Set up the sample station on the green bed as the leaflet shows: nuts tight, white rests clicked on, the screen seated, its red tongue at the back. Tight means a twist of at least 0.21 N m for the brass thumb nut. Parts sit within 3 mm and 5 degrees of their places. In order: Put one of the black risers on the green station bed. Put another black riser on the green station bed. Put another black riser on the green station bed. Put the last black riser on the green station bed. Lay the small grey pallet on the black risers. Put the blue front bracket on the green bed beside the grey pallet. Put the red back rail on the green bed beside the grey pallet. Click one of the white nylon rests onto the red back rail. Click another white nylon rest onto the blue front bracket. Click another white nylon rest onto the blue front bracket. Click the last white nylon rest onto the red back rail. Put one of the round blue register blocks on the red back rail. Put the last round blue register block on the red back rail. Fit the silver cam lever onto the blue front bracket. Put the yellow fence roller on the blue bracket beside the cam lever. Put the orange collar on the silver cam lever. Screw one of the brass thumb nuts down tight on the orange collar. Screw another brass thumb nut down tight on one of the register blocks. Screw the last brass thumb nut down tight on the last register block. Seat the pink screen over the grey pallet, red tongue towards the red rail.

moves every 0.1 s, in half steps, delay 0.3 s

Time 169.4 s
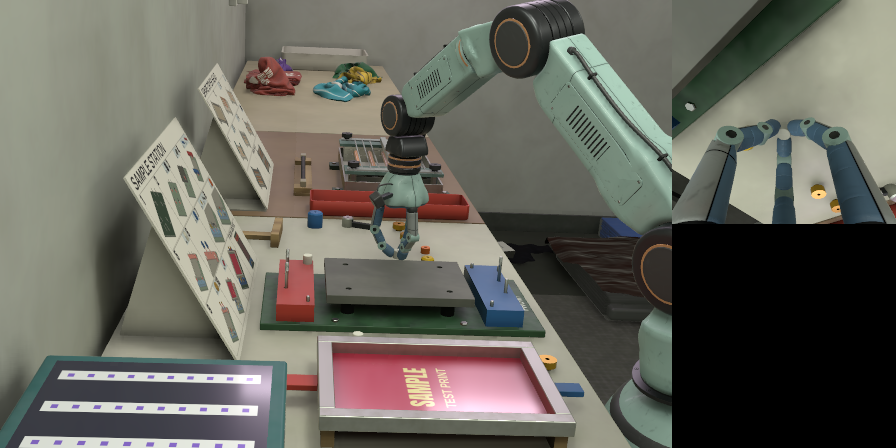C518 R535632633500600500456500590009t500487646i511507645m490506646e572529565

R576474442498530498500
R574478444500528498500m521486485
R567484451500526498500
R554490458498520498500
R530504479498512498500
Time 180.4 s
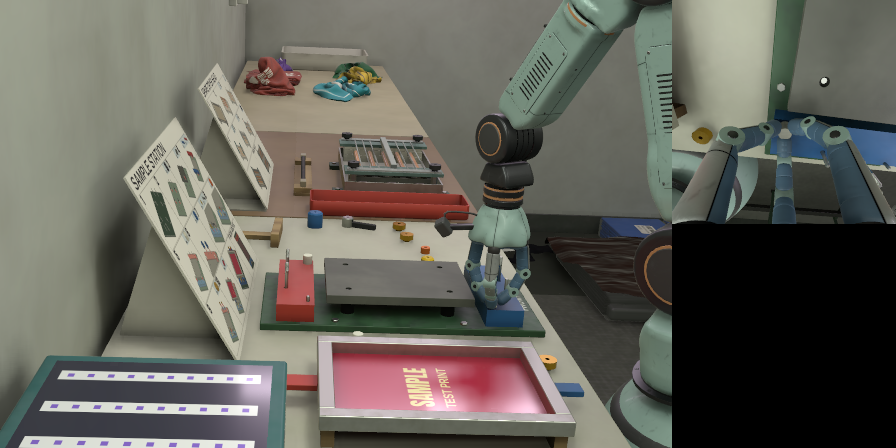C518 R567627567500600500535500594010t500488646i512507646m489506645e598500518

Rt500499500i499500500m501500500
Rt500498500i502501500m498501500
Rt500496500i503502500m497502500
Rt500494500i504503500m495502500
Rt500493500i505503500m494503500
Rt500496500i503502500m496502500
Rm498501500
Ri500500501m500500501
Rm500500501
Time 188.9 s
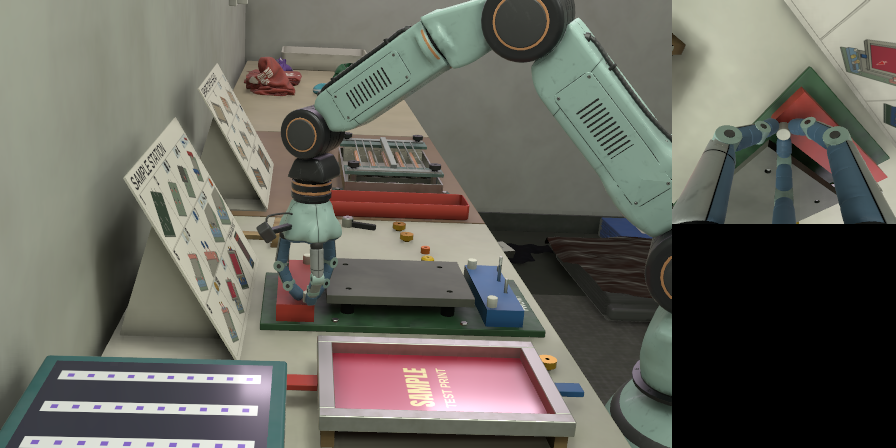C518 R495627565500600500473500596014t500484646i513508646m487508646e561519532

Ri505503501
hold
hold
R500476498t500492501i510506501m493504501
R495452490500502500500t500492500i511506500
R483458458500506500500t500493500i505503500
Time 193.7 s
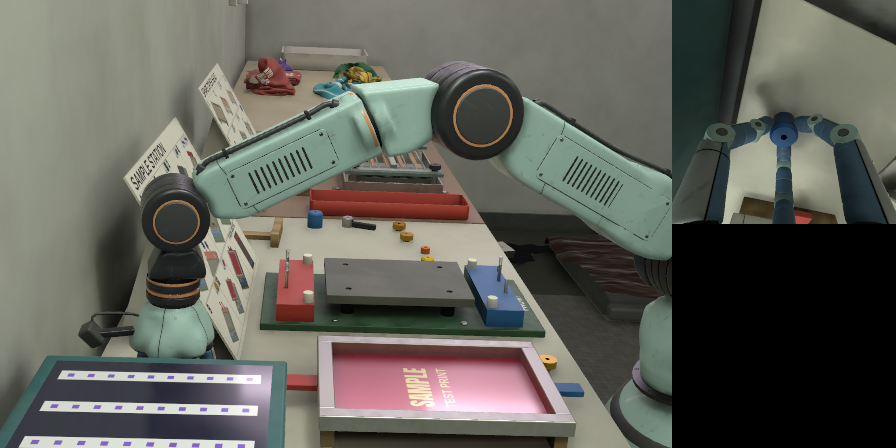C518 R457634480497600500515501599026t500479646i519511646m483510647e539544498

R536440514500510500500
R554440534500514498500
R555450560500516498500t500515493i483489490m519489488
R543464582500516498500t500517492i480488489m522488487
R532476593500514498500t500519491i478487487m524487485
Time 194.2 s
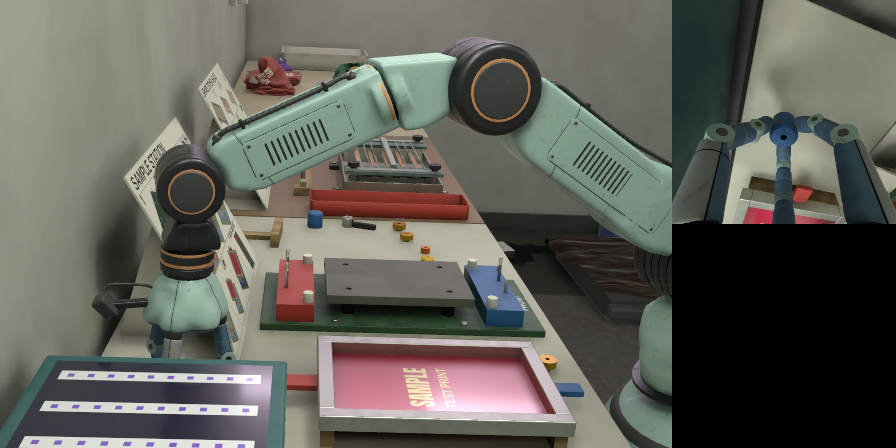C518 R463624482496600500520501598026t500479646i518511646m483510647e544537499

R527480598500512498500
R523484600502510498500
R521486600502510498500
R517486601500510498500
R515486601500508498500
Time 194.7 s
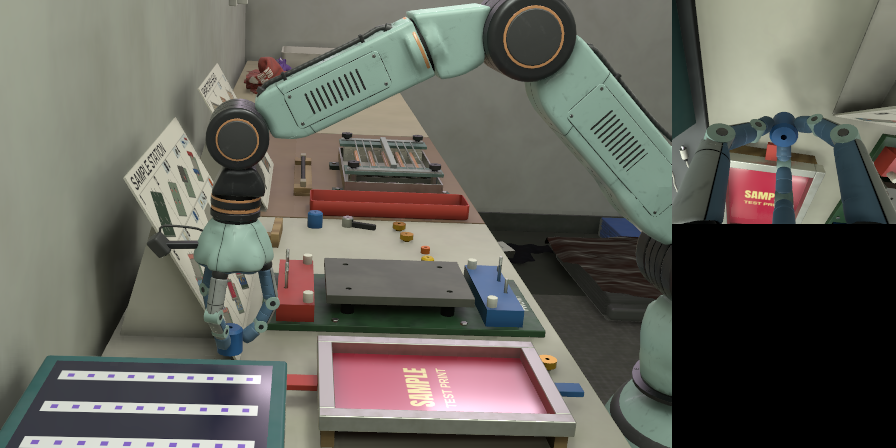C518 R472616503497600499531502595025t500479646i518511646m483510646e555523509

R515488603502508498500
R515490599502510498500
R515490601500510498500
R515490601500508498500
R515490603502508500500
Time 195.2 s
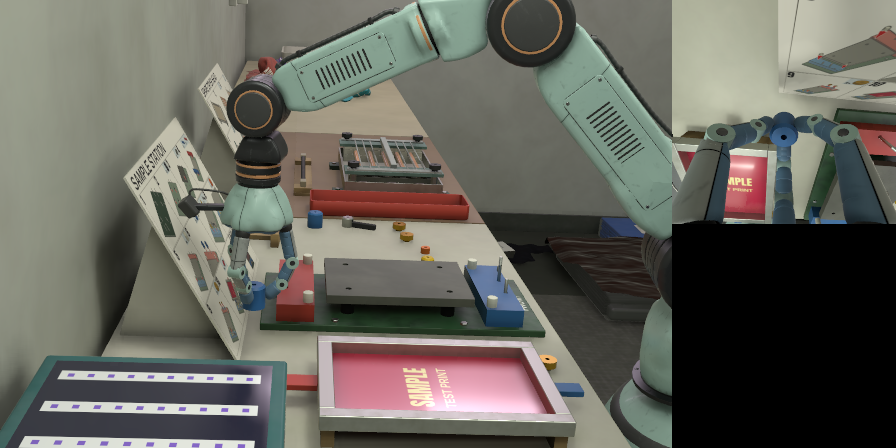C518 R478612533498600500540501592025t500479646i518511646m483510646e558520519

R517492599502510500500
R519490599502510500500
R519490599502510498500
R519492586500508498500
R515498567500506500500
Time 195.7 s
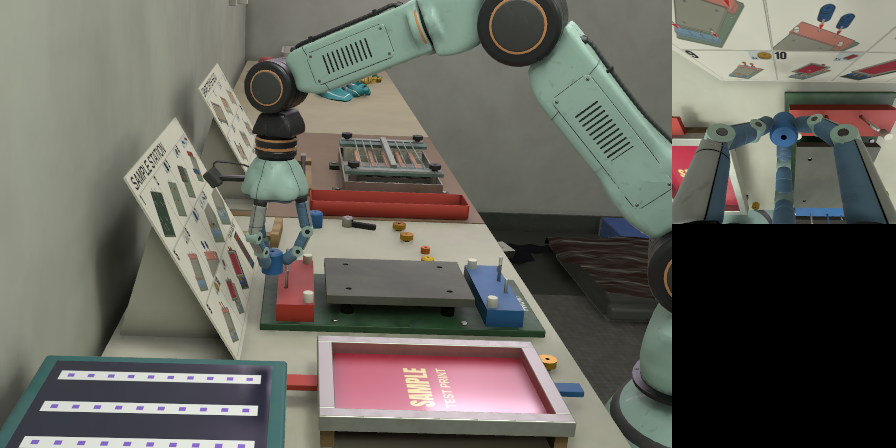C518 R482610558499600499547501588025t500479646i518511646m483510646e559521529

R510510537502504500500
R503518512i479486487
R500512500
hold
R500500500
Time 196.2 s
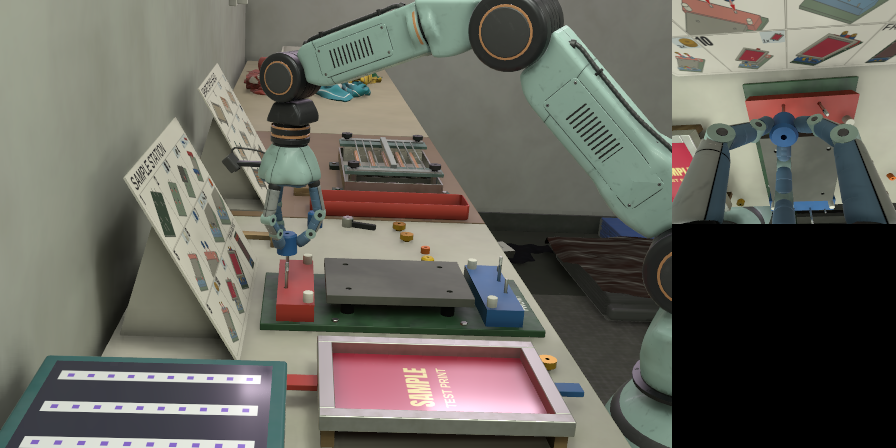C518 R486610578500600500553500585025t500479646i518511646m483510646e559523538

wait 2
R500502498
R502506498
R502510498
R500510498
R500512500
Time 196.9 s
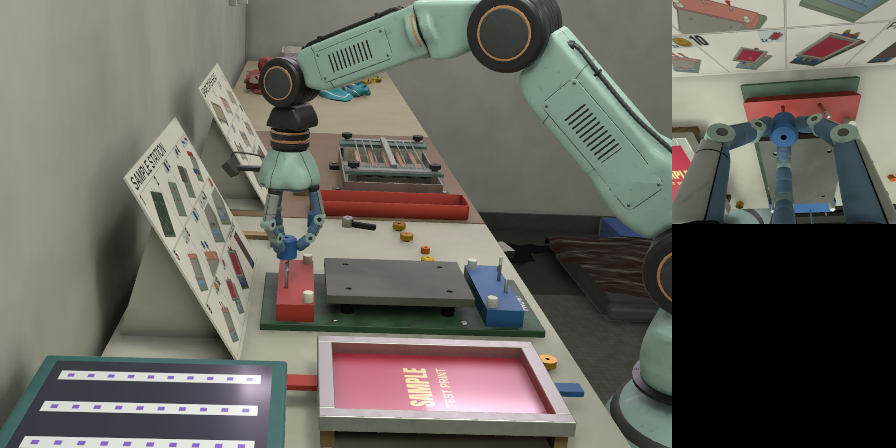C518 R486611578500600500553500585025t500479646i519510646m483510646e559524538

R500512500
R500510500
R500506500
hold
hold
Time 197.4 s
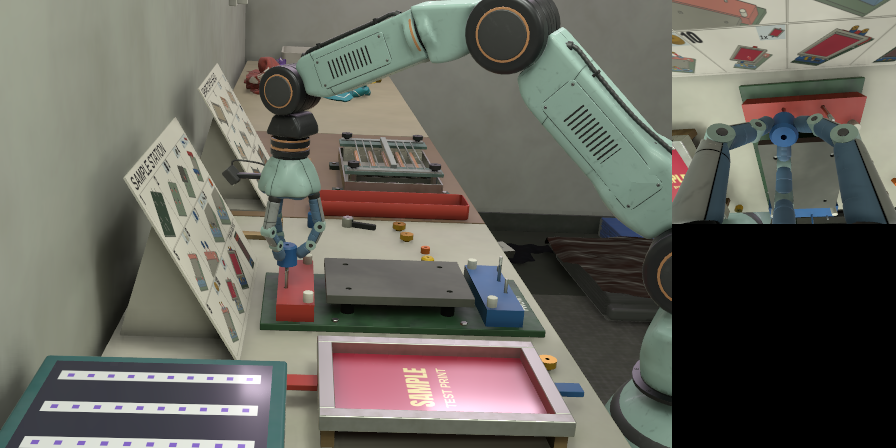C518 R486614578500600500553500585025t500479646i519510646m483510646e558524538

R500516500
R500530500m522486486
R500536500
R500534500t500514493i483490491m517489490
R500526500t500505498i494496497m506496497
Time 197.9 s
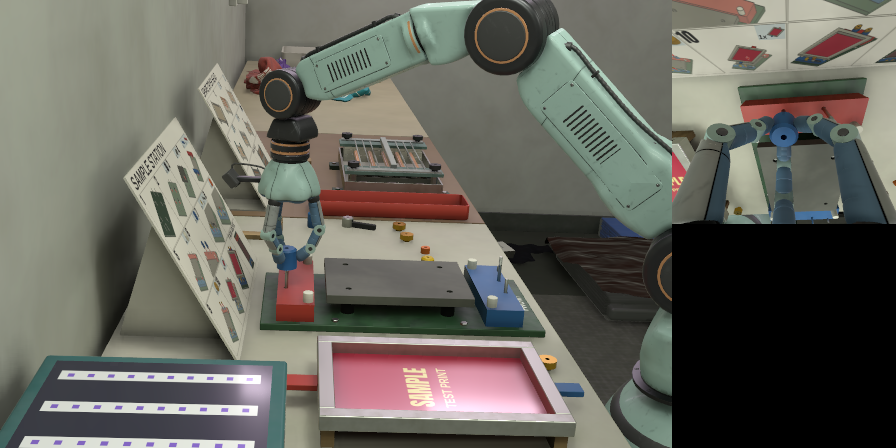C518 R486615578500600500553500585025t500479646i519510646m483510646e557525538

R500514500t500499500i501500500m500501500
R500506500t500497500i503501500m498502500
Rt500495500i504502500m496503500
Rt500494500i506503500m493504500
Rt500496500i504503500
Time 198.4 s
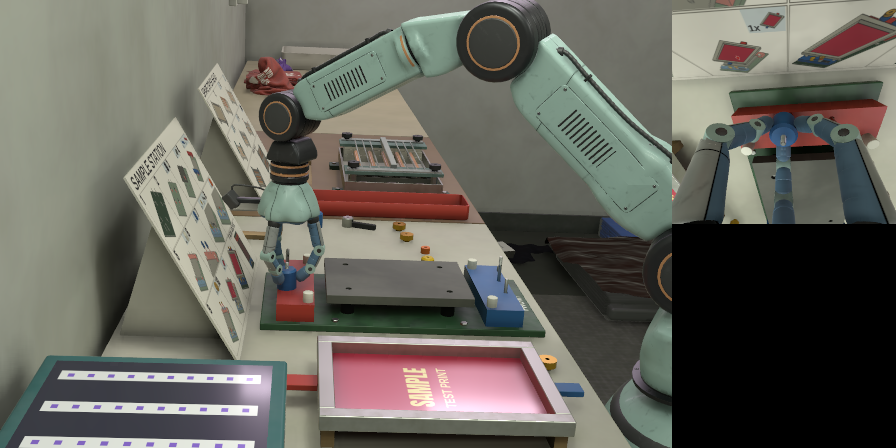C518 R486624578500600500553500585027t500478646i519511646m482510647e556527539

Rm497502500
hold
hold
R500470500
R500442500
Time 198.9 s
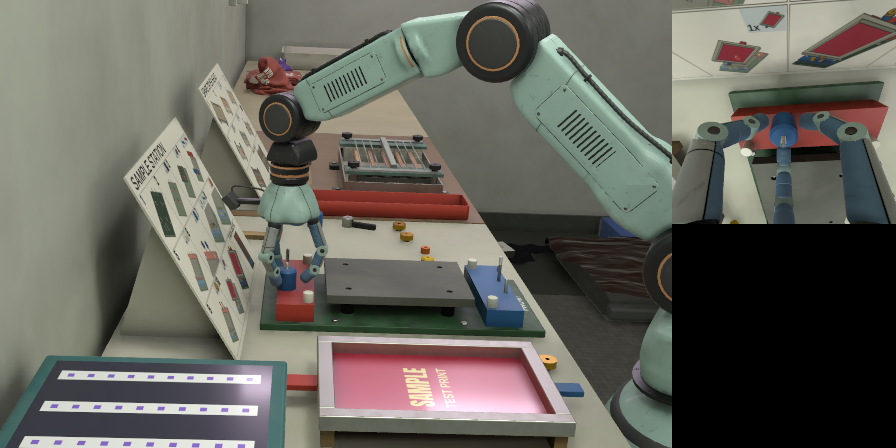C518 R486624578500600500553500585041t500472646i525514646m475514647e555527539

R500430500
R500434500
R500462500
R500486500
hold
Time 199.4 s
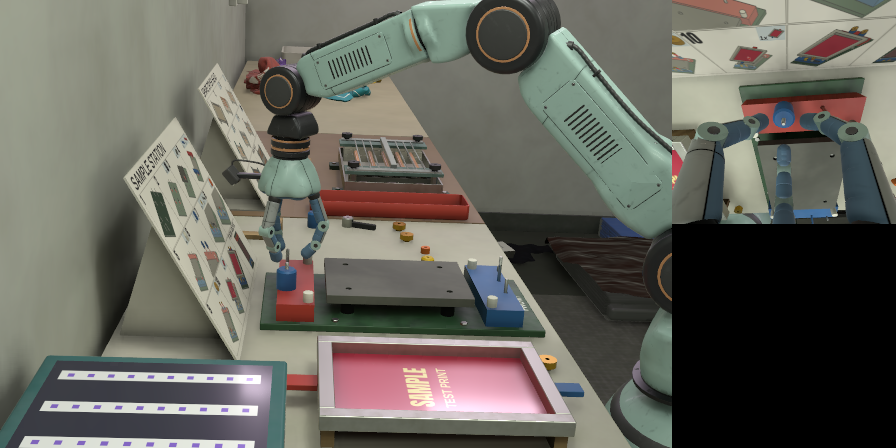C518 R486612578500600500553500585041t500472646i525515646m475514647e558524538

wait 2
B499497500
B498494500
B496490500
B495487500
B494484500
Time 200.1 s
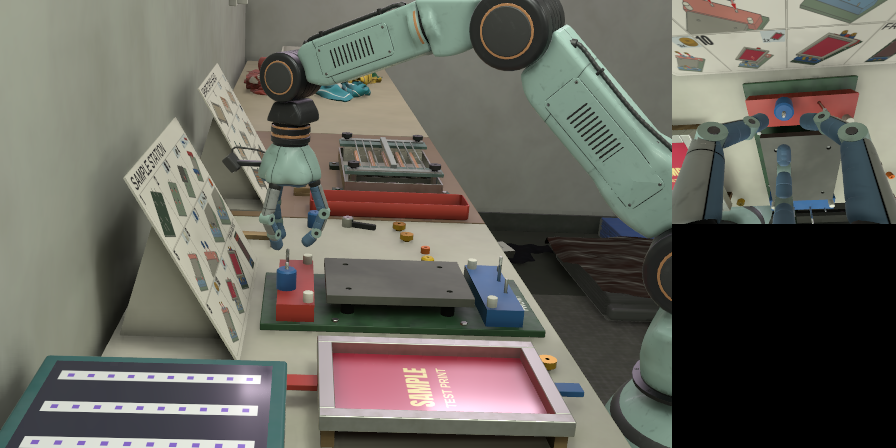C518 R486609578500600500553500585041t500472646i525515646m475514647e559523538

B494481500
B493479500
B491476500
B490473500
B489470501
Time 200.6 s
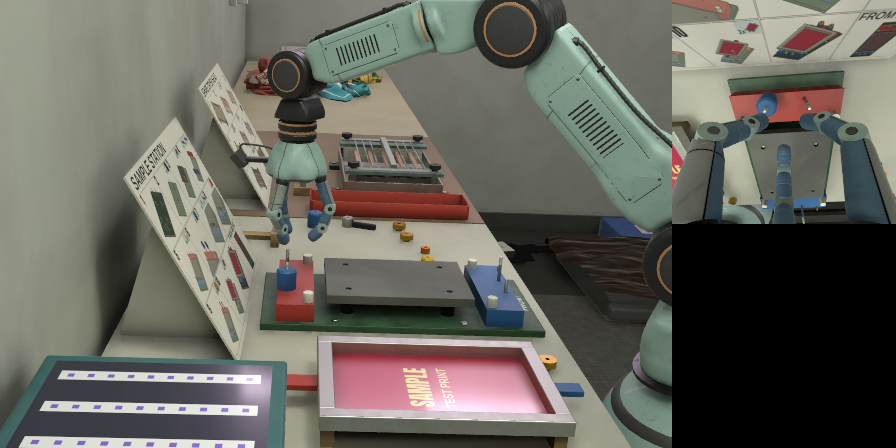C518 R489609585500600500553500585041t500472646i525515646m475514647e562523545

B489469501
B488467500
B488465500
B487464500
B487463500
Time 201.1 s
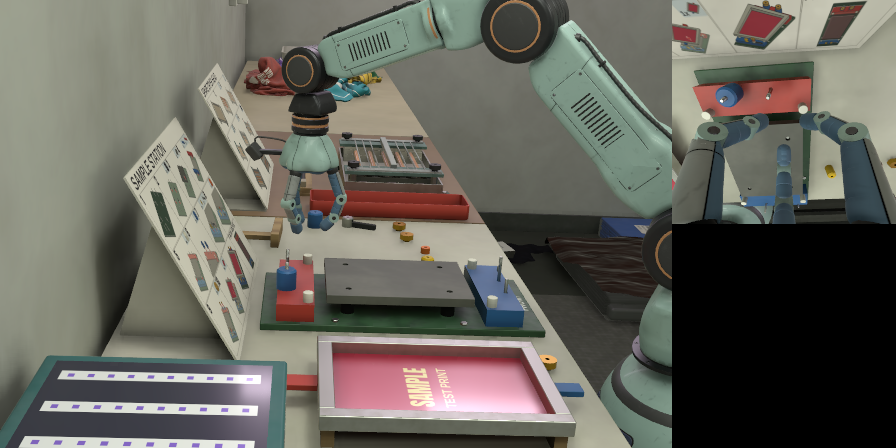C518 R494609600500600500553500585041t500472646i525515646m475514647e567523560

B486462500
B486461500
B486460500
B486460501
B486461501
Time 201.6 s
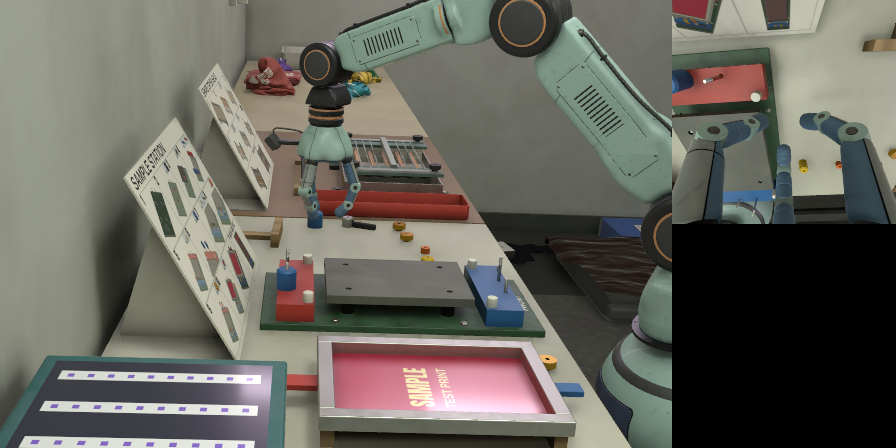C518 R500609620500600500553500585041t500472646i525515646m475514647e573523580

B486462500
B486462500
B487463500
B487464500
B488466500
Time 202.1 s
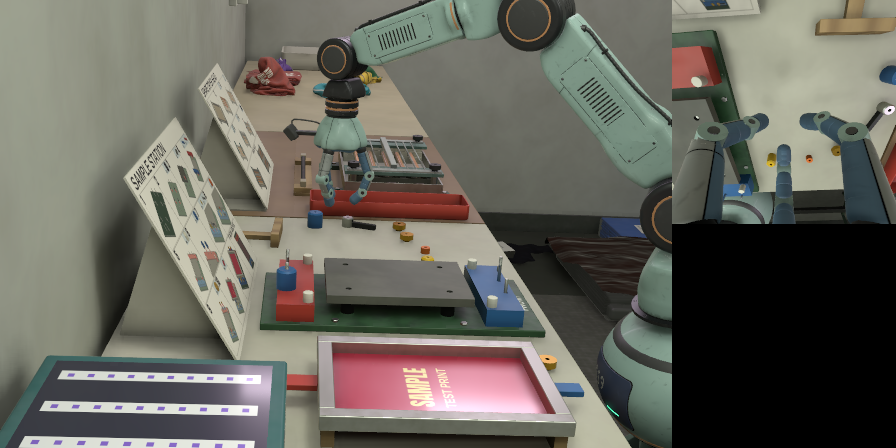C518 R506609640500600500553500585041t500472646i525515646m475514647e580523602

B488468500
B489470500
B490471501
B491474501
B491476500
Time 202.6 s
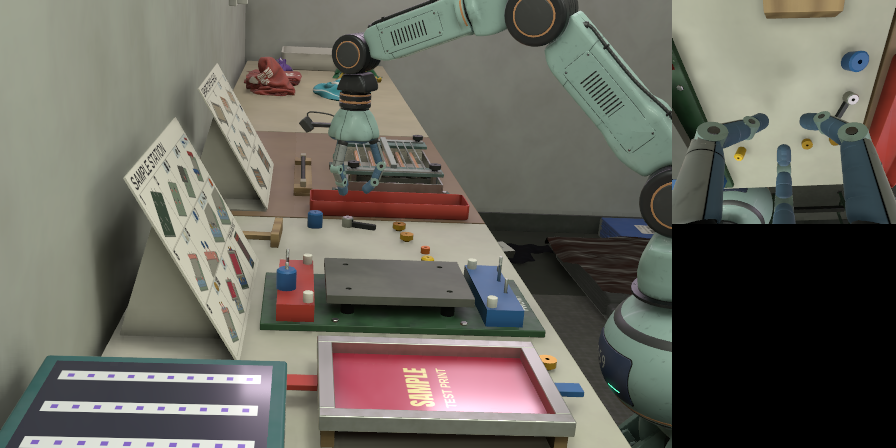C518 R513609661500600500553500585041t500472646i525515646m475514647e586523621

B492479500
B494482500
B495485500
B496488500
B497491500
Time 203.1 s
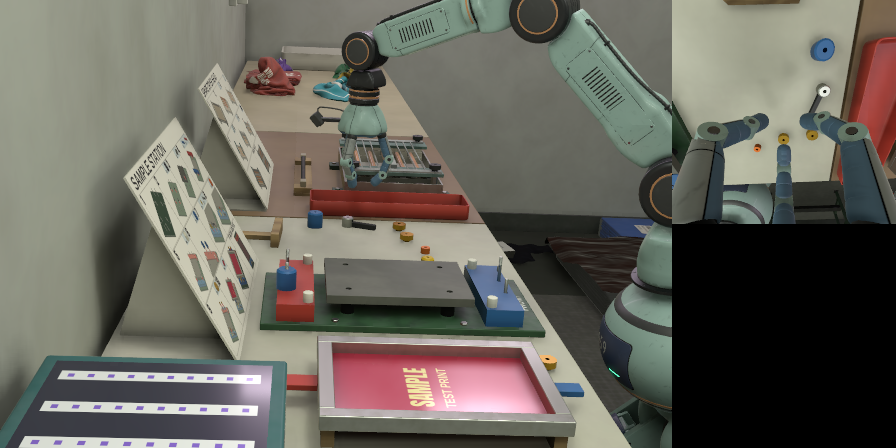C518 R518609675500600500553500585041t500472646i525515646m475514647e591523635

B498494500
hold
hold
hold
R481506508
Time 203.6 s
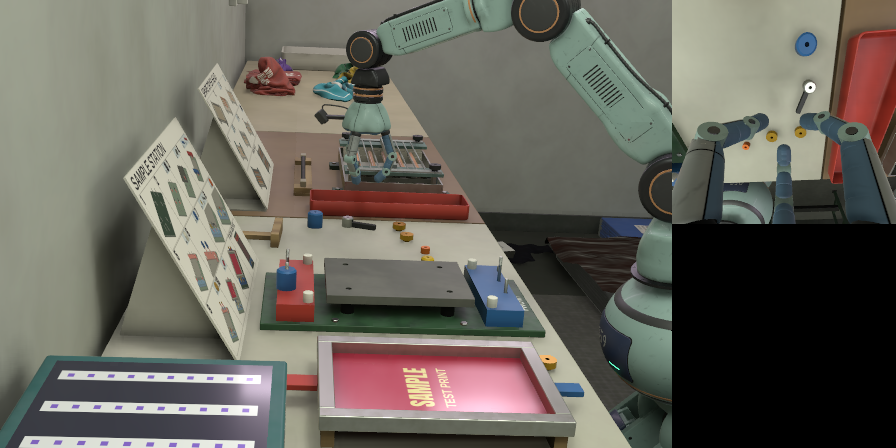C518 R519609681500600500553500585041t500472646i525515646m475514647e592523641

R460514518
R440522527
R431528532
R429536532
R433542529
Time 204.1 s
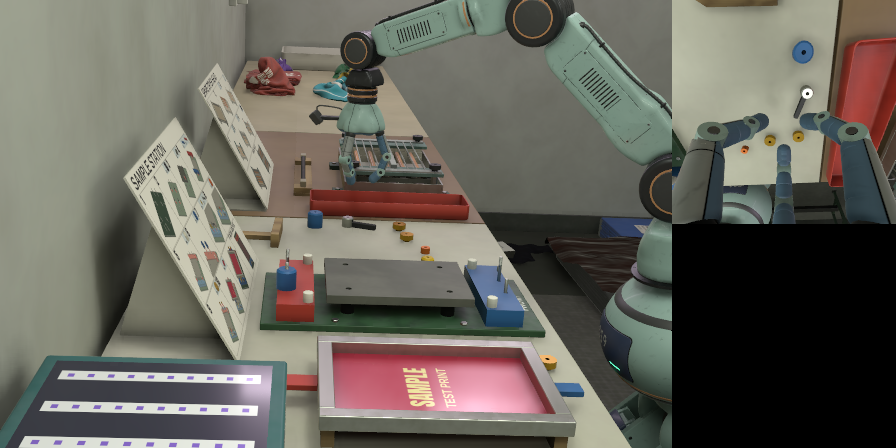C518 R515610683500600500553500585041t500472646i525515646m475514647e589527643

R450546521500502502500
R467546514
R485536508
R494526503
R498512500
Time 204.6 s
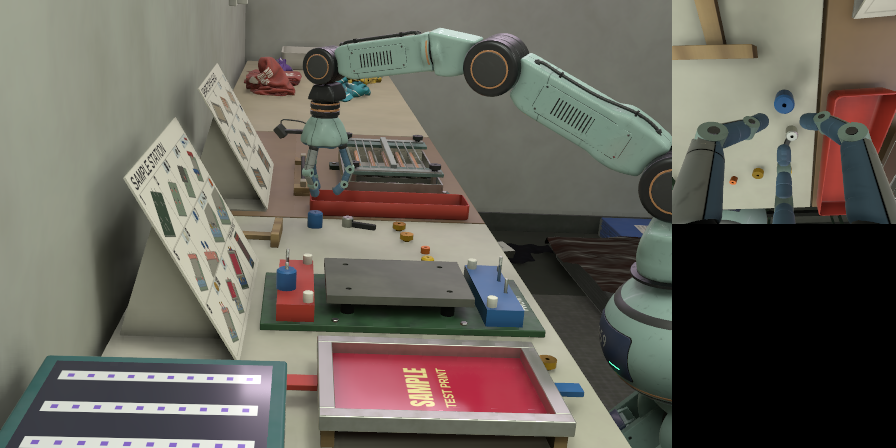C518 R499619691501600500553500585041t500472646i525515646m475514647e575551652

R500504500
hold
hold
hold
R500508496
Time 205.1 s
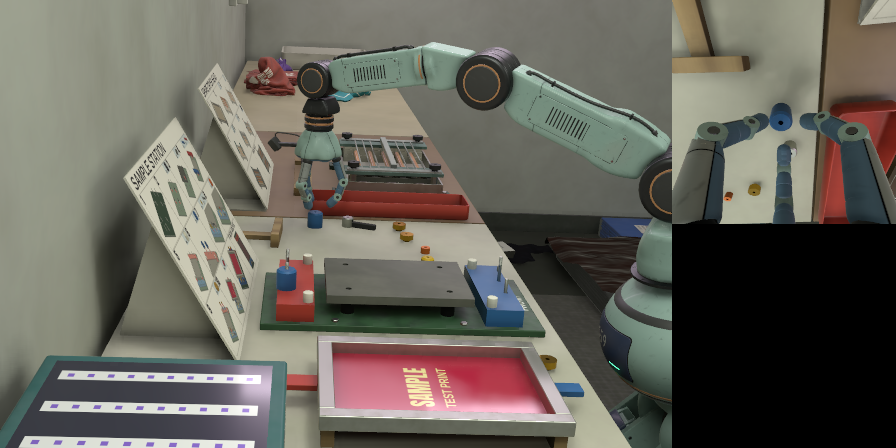C518 R496626692500600500554500584041t500472646i525515646m475514647e573555653

R499518494
R499528494
R500532498t500504501i497498501m505497500
R500526500
R500516500t500505500i497498500
